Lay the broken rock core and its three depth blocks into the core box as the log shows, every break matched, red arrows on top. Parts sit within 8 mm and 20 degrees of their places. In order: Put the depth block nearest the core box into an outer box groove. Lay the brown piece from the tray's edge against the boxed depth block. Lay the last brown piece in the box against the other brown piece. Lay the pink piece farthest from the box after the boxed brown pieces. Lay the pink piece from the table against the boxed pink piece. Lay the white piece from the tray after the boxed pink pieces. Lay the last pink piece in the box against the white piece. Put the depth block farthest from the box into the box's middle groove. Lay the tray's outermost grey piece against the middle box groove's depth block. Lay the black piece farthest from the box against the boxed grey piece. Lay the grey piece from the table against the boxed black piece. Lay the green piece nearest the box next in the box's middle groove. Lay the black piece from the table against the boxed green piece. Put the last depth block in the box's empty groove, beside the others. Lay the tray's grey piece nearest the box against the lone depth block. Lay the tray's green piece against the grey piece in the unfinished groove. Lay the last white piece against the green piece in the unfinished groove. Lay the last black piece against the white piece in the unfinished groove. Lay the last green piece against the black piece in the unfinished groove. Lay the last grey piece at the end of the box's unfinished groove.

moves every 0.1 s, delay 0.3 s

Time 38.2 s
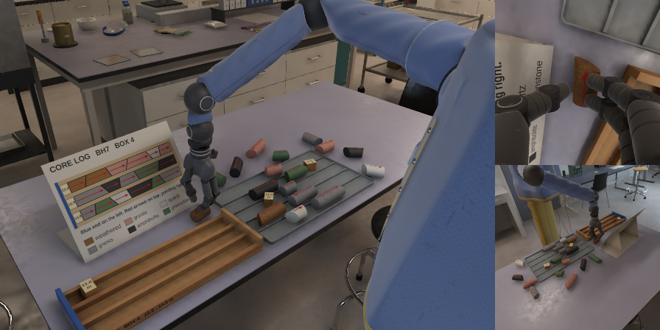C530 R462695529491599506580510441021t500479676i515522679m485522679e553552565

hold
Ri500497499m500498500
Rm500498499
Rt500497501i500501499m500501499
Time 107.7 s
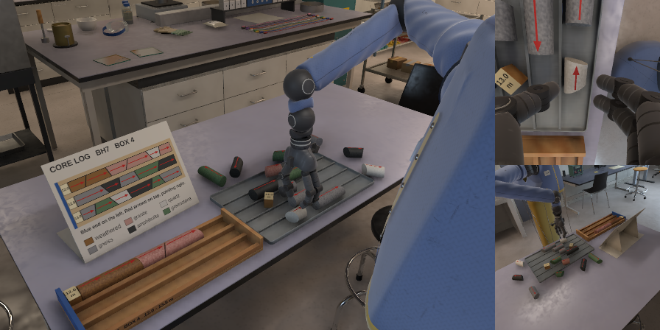C530 R542688525502600496565495424048t500464676i515535678m485534678e622557581

hold
R501499498
R500500498i500499500
R498507499
R497515499
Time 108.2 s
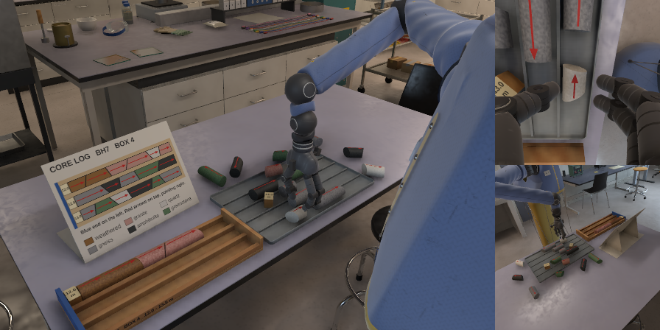C530 R544690525503600496565495424048t500464676i515535678m485534678e624559580

R498521499501500499500e489508500
R498521499e489508501
R500518499e496509501
R501513499e503512500
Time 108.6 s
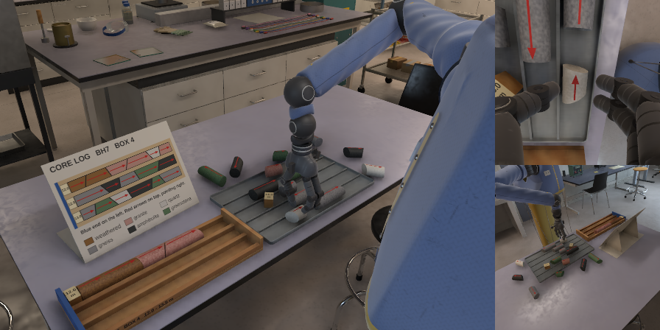C530 R543694525503600496565495424047t500464676i515534678m485534678e622560581

R501506499500501501500
hold
hold
R500499498i500501500
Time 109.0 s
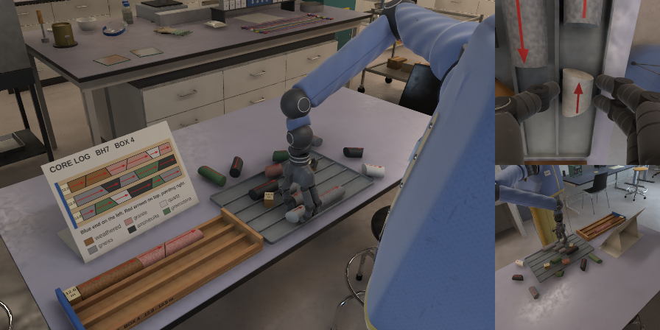C530 R542702525504600496565495424047t500464676i515534678m485534678e618564581

Rt500504500i500496500m500496500
Ri500495500m500495500
Rt500504500
Rt500504500i500495500m500495500
Rt500505499i500496499m500496499
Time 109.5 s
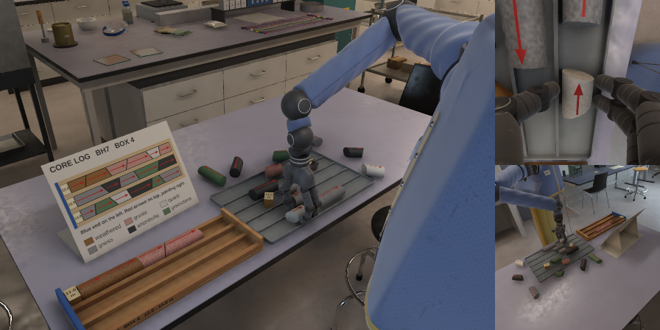C530 R542703525503600496564495424046t500465676i515533678m485533678e618565581

Rt500516495i500488496m500488496
Rt500527490i500480493m500480493
Rt500529488i500478492m500478492
Rt500530488i500478493m500478493
hold
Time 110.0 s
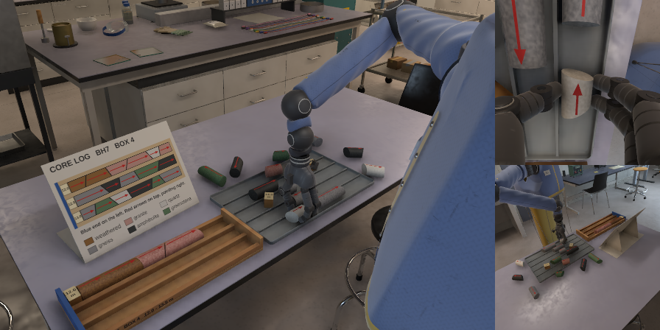C530 R542703525503600496564495423037t500469676i515528678m485528677e618565581

R501497499
R501490499
R500480499
R498469498
R495463497
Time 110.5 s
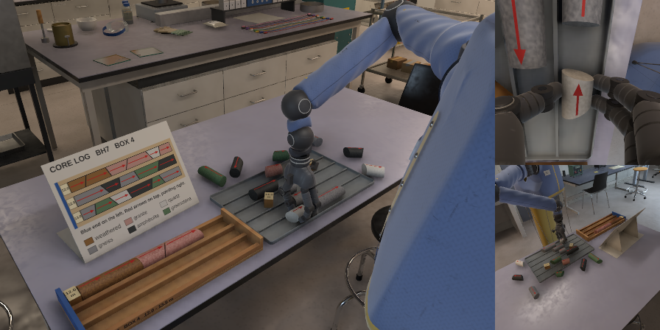C530 R543703525503600496564495424036t500470676i515528677m485528677e619565581

R482463493501500500500e488483500
R469470489e469483500
R457480485
R451489483501500500500
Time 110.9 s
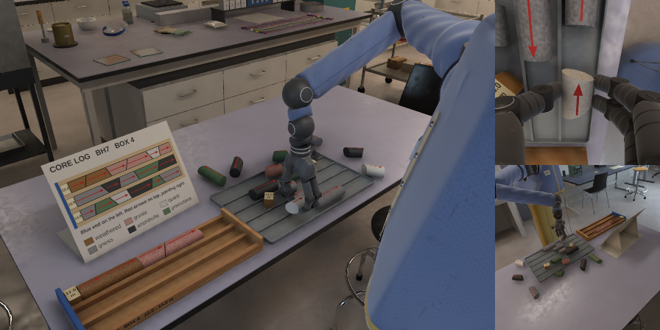C530 R542692525503600496564495424036t500470676i515528678m485528677e622561581

R448494483
R449498483501500501500e446496492
R449498482
R448498481501499502500
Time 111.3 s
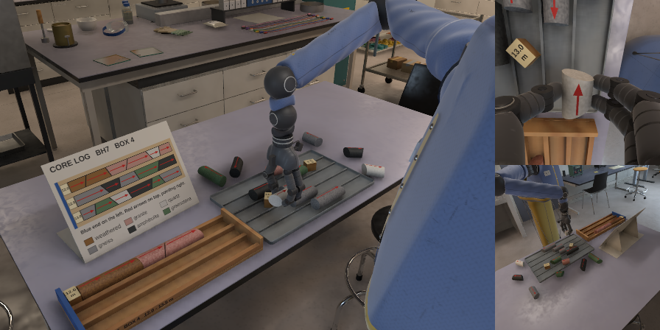C530 R525683520503600497564496423036t500470676i515528678m485528677e603555580

R449498482
R449497483501500502500
R449498483e452501481
R450501483502500501500e452501480
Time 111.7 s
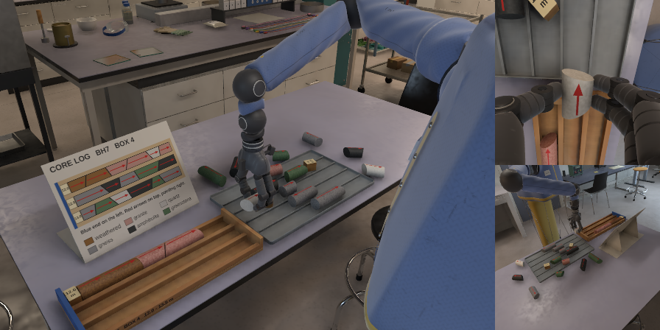C530 R504683513502600498565497424036t500470676i515528678m485528677e579554575

R456505484e461504483
R464508487501500502500e468508484
R477512491e479510489
R488511495
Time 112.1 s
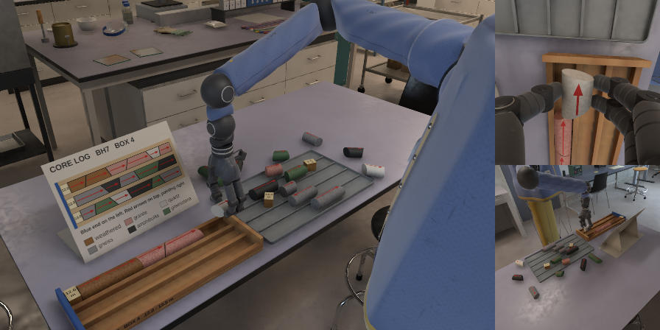C530 R482684506502600500565499424036t500470676i515528678m485528677e558554568

R497509498
hold
R501498499
hold
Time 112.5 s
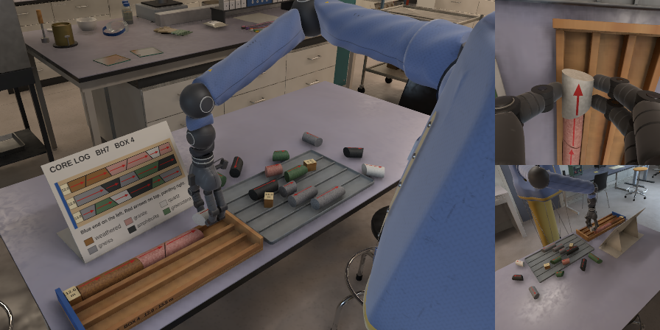C530 R471689502501600500565500424036t500470676i515528678m485528677e548557562

R500499499
R500505499499500500500
R500512499
R499516499498500500500
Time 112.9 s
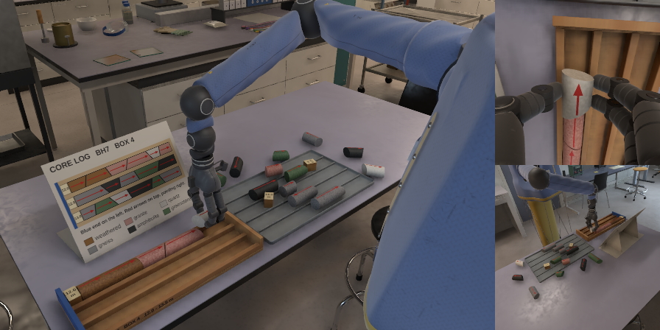C530 R471690502500600500565500424036t500470676i515528678m485528677e548558562

R497514498
R497511497499500501500
R497507496
R499503497
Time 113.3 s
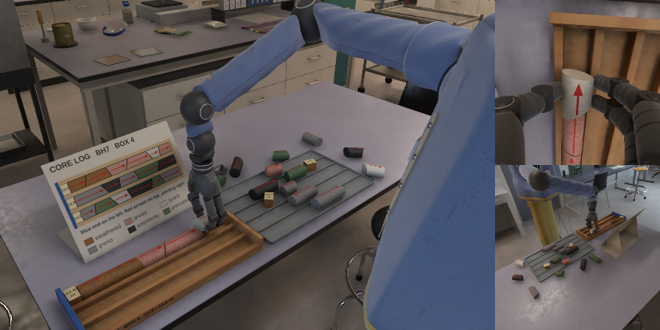C530 R470694502500600499565499424036t500470676i515528678m485528677e548561562

hold
hold
hold
Rt500515496i500488497m500488497
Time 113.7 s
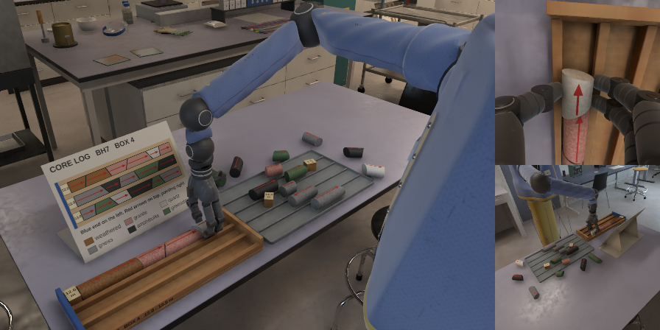C530 R469699502500600498565499424036t500470676i515528678m485528677e547564562

Rt500499500i500499500m500499500
Rt500499500i500501500m500501500
Rt500498500i500503500m500503500
Rt500498500i500504500m500504500
Ri500504500
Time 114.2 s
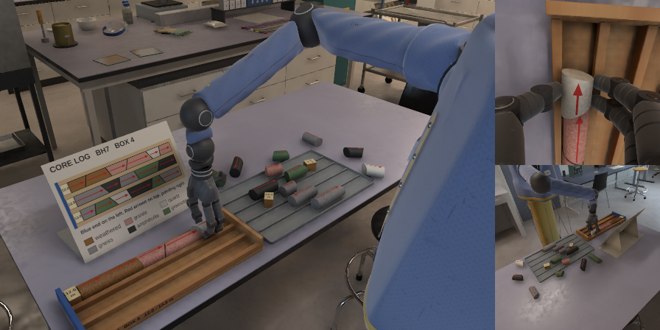C530 R469699502499600498565499424038t500468676i515529678m485529678e547564562

Rt500498500m500503500
Rt500498500i500502500
hold
R501498499m500501500
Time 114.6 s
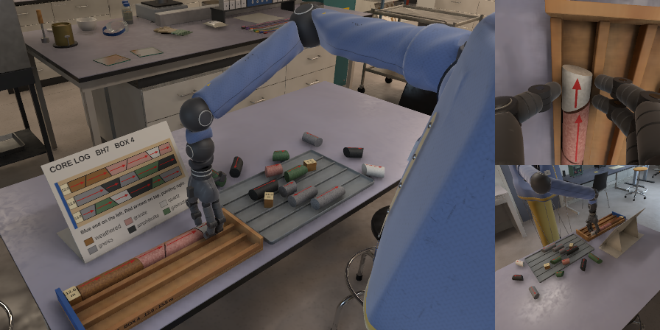C530 R469699501499600498565499424044t500466676i515533678m485533678e547564562

R501492499
R500483499
R503474503
R508468512500501500500e517480509
R517470525500502500500e529482514
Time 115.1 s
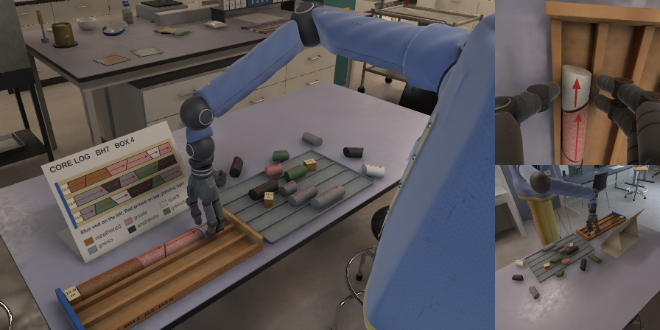C530 R469697501499600497565499424047t500464676i515534678m485534678e547564562

R525479538500503500500e539486518
R531488548501504500500
R533495553501505500500
R535500553501506499500
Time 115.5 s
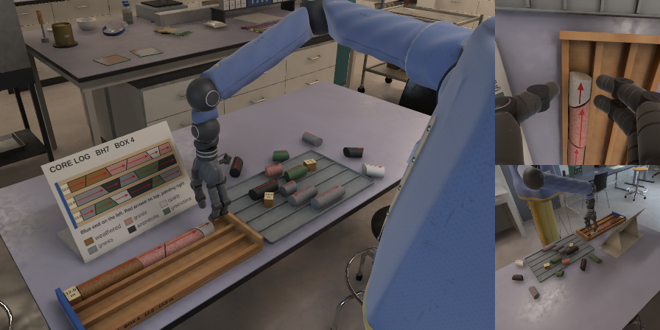C530 R474686509499600498563499423047t500464676i515534678m485534678e554556566

R535499554501506500500e551499515
R534498553502506500500
R533498552502505500500
R534499554502505500500
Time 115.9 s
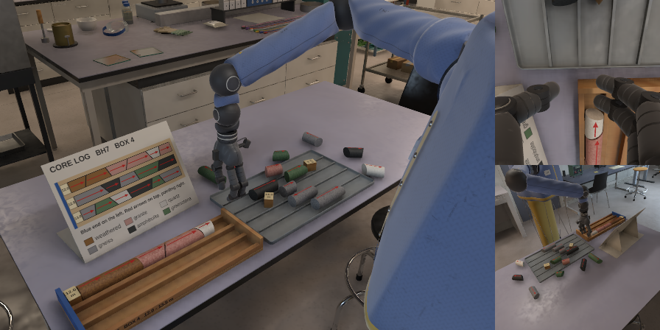C530 R488684531499600499557500418047t500464676i515534678m485534678e575555574

R535499555502505500500e548501507
R534499554502506500500e542501504
R533498553502506500500e541502503
R533499552502505500500e539504502
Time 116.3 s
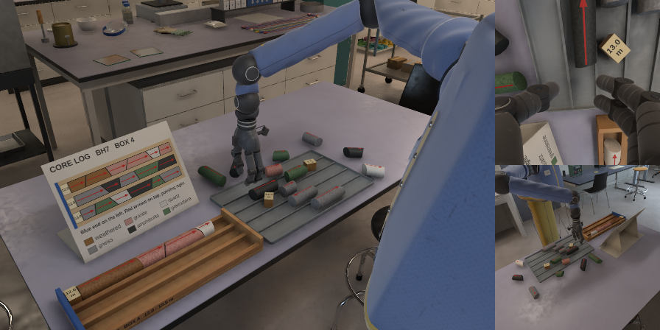C530 R502684554498600501551502414047t500464676i515534678m485534678e597554579

R531499551502505500500e534504501
R528504544501504500500e527504500
R522508535501503500500
R516511525502502500500
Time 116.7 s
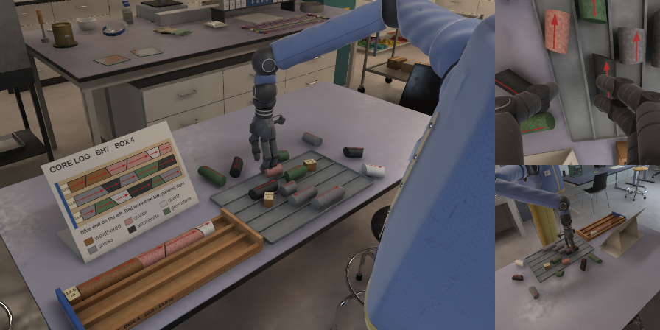C530 R516684577498600502544503410047t500464676i515534678m485534678e615554580

R509513514
R504510505501501500500
hold
hold
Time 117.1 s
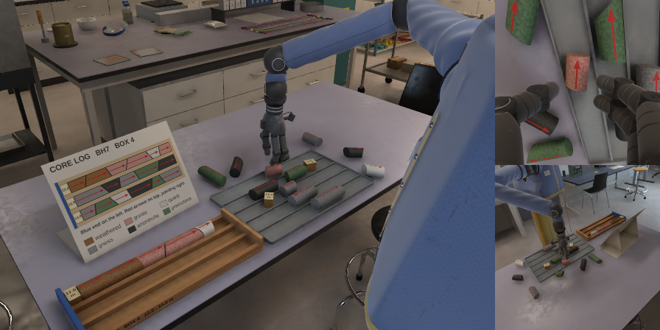C530 R524688592498600504540504409047t500464676i515534678m485534678e624556580

hold
hold
R501507499i500499500
R501515499i500500501
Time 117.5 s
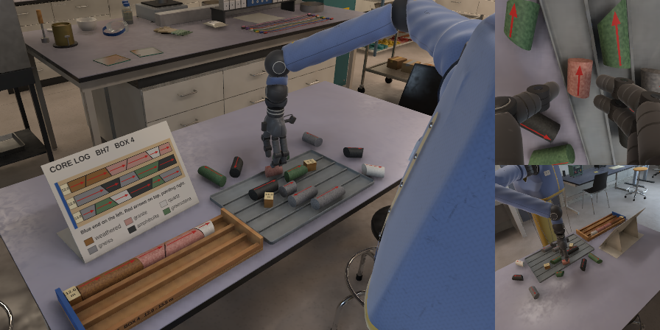C530 R525691593498600504540504408047t500464676i515534678m485534678e624558580

R501521499i500500501
R501520498501500500500i500501500
R501517498i500500499
R501511498
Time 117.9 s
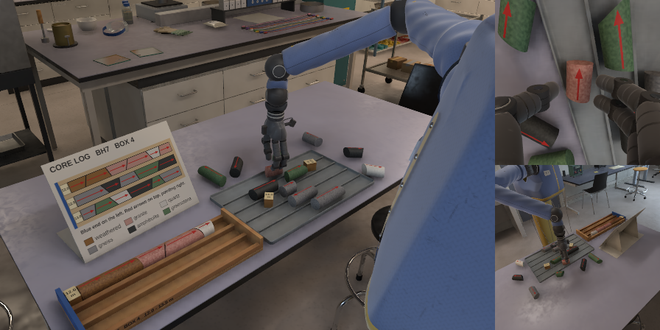C530 R525695593498600504540504408047t500464676i515534678m485534678e623559580

R501505499
hold
hold
hold
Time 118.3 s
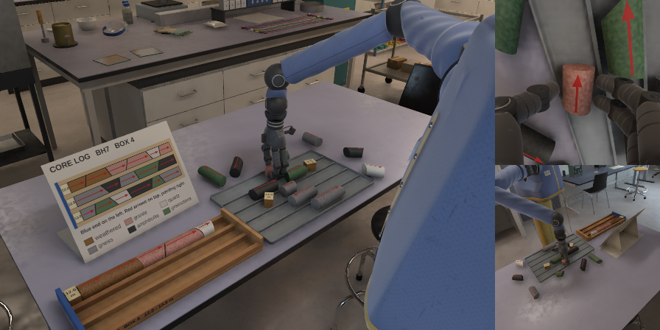C530 R525702592498600505540505408047t500464676i515534678m485534678e621562581

Rt500504500i500496500m500495500
hold
Rt500504500i500496500
Rt500504500i500496500m500495500
Rt500499500i500496500m500501500
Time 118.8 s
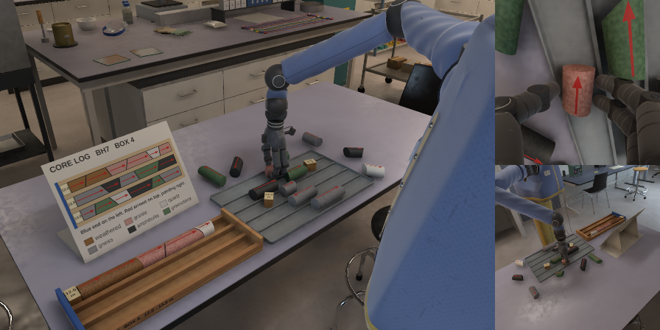C530 R525702593498600505540505408044t500466676i515533678m485532678e621562581

Rt500505499i500496499m500496499
Rt500516495i500488497m500487496
Rt500528490i500481494m500479493
Rt500529488i500478492m500477492
Rt500529488i500477492m500476492
R500493498t500528489
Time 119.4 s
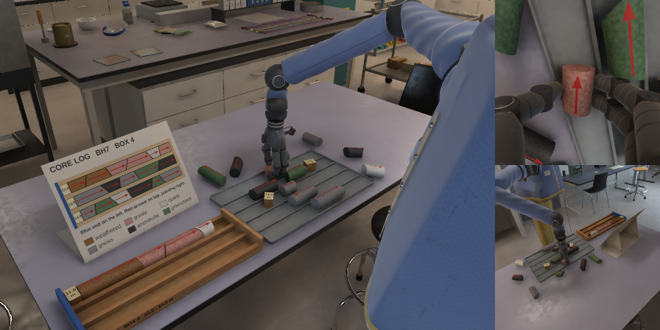C530 R525703593498600505540505408037t500470676i515529678m485529678e621562581

R500484498
R500472498e504490499
R499461495500499500500e504485499
R493459486500498500500
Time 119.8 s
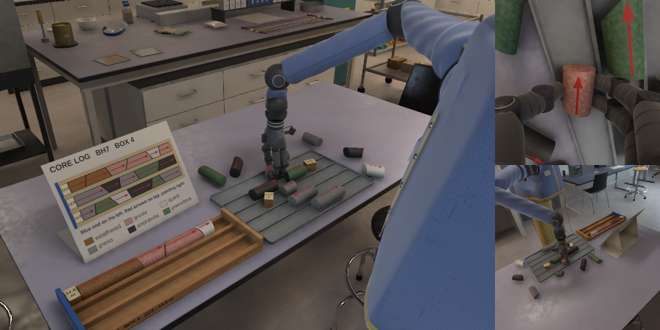C530 R525701592498600505540505408036t500471676i515529678m485529678e621562581

R485465472500497499500
R478476460499496499500
R473487452499495499500
R472494450499495499500e465497500
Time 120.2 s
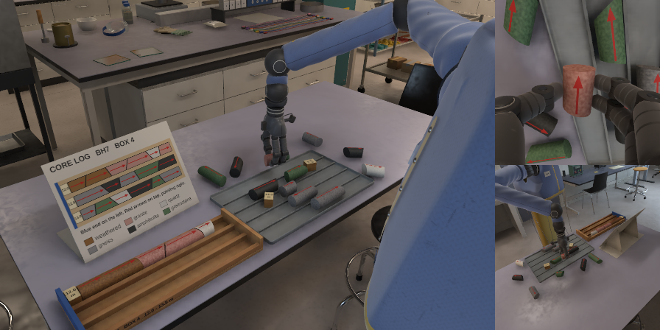C530 R523687589497600505541506409036t500471676i515529678m485529678e625557580

R472497448499494499500e461495499
R473497448499494500500
R473498448499495500500
R472497449499495500500
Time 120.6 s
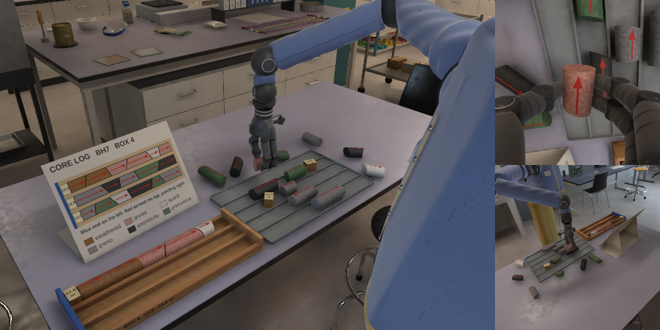C530 R512683570498600504548504412036t500471676i515529678m485529678e614554580

R473498449499495499500e457499494
R473498449499495499500e456499492
R472497448499495500500e455499490
R472498448499495500500e456501489
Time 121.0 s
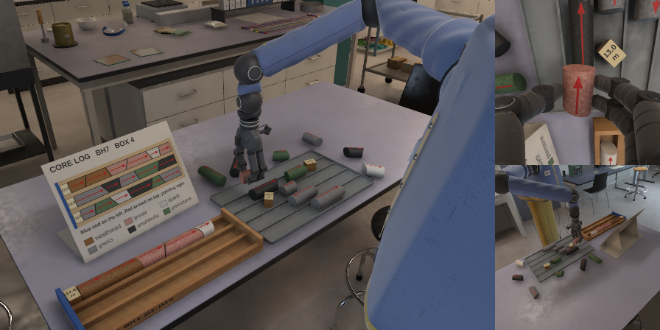C530 R500683548499600503554503416036t500471676i515529678m485529678e598554579

R472498449499494500500e455502487
R475503452499495499500e457508486
R477505457499496500500e460507485
R483508467499497500500
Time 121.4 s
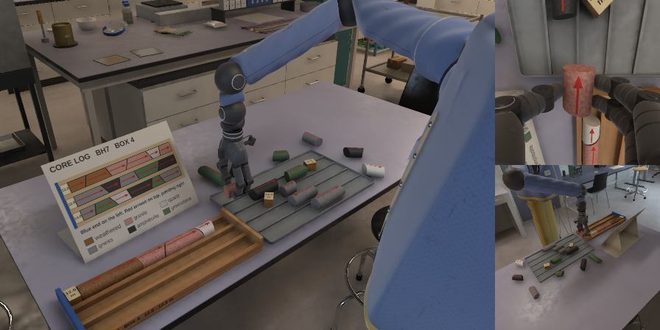C530 R489683527499600502560502420036t500471676i515529678m485529678e578552575

R490510479
R496510489
R499504497
hold
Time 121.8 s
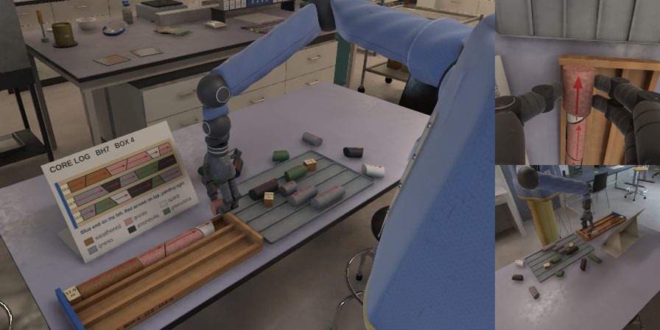C530 R480686511500600501565501424036t500471676i515529678m485529678e561554569

hold
hold
R500500500501500500500
R500502501503500498500
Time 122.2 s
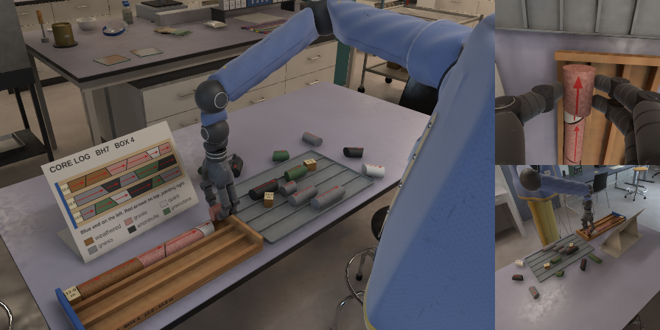C530 R479689510500600500565500424036t500471676i515529678m485529678e558557568

R499504500507500493500
R497504497511500488500
R495502494509500490500e455493474
R495500494e474492483
R499500498500500500500e497495498
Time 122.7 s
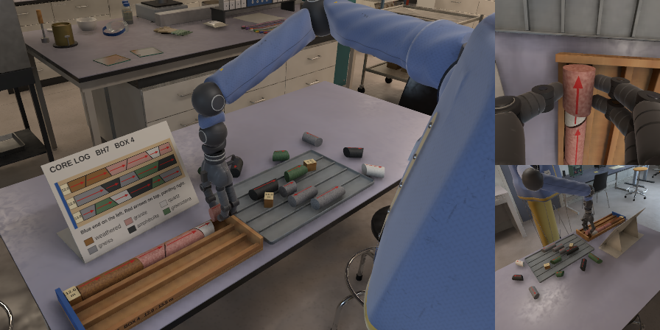C530 R479690511504600505565501424036t500471676i515529678m485529678e553557565

R502501500497500504500e512501508
R503504501494500508500
R503506501492500510500
R503510501493500509500
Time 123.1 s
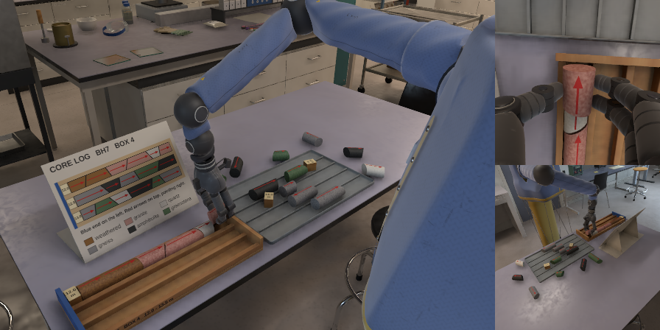C530 R478692510512599512565501424036t500471676i515529678m485529678e542554558

R501509499495500506500
R500509498
R499507497
hold
